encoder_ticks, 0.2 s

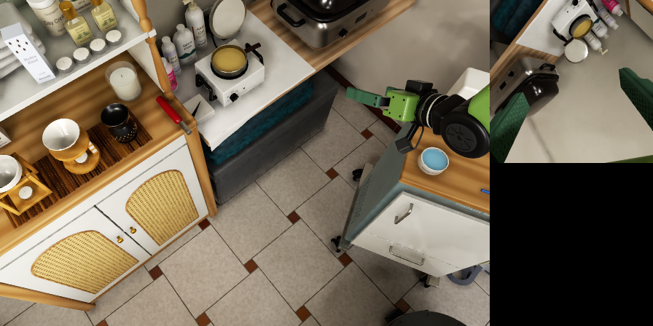R joints 24 33 141 0 -48 -153, 708 -289 1227, 74 -33 -58, 60 70 37, 104. Torso joints 884. Camera 679 261 1896, 23 -36 -90, -85 -53 -1
2322,2422,3647,2048,1502,310,104,884

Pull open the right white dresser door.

2322,2418,3646,2048,1507,310,104,873
